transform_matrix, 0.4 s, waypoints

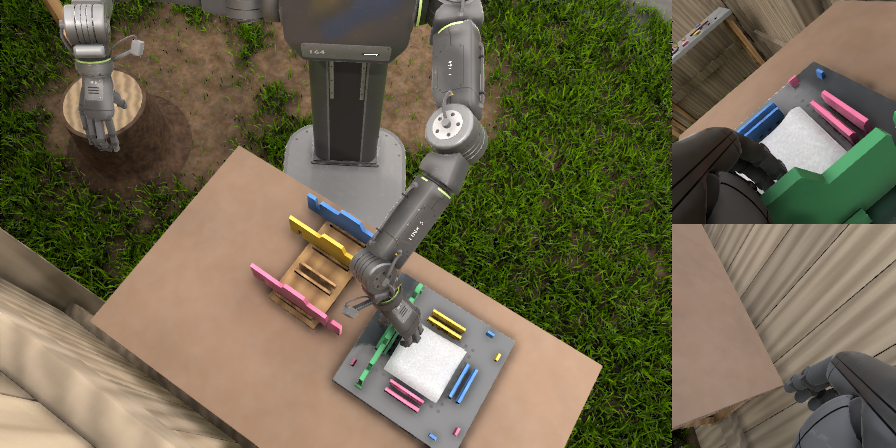R 354 -446 289, 0 0 -100, 100 0 0, 81, tips 13 -10 103, 18 89 104, 3 90 105, -11 90 102, -24 88 86. L 690 131 79, 5 -9 -99, -55 -83 5, 42, tips 13 -12 105, 18 -66 106, 3 -66 106, -11 -66 102, -23 -67 92. Base. Camera 948 23 1249, -39 -2 -92, -6 100 0
right matrix: 0.000 1.000 -0.002 0.354 1.000 0.000 0.002 -0.446 0.002 -0.002 -1.000 0.289; gripper: 0.081; thumb: 0.013 -0.010 0.103; index: 0.018 0.089 0.104; middle: 0.003 0.090 0.105; ring: -0.011 0.090 0.102; little: -0.024 0.088 0.086
left matrix: 0.832 -0.553 0.053 0.690 -0.547 -0.832 -0.094 0.131 0.096 0.049 -0.994 0.079; gripper: 0.042; thumb: 0.013 -0.012 0.105; index: 0.018 -0.066 0.106; middle: 0.003 -0.066 0.106; ring: -0.011 -0.066 0.102; little: -0.023 -0.067 0.092
base: 0.000 0.000 0.000

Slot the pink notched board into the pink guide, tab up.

right matrix: 0.000 1.000 -0.001 0.354 1.000 0.000 0.001 -0.446 0.001 -0.001 -1.000 0.289
left matrix: 0.827 -0.560 0.053 0.690 -0.554 -0.827 -0.095 0.132 0.097 0.049 -0.994 0.092; gripper: 0.043; thumb: 0.013 -0.011 0.105; ring: -0.011 -0.067 0.102; little: -0.023 -0.068 0.092
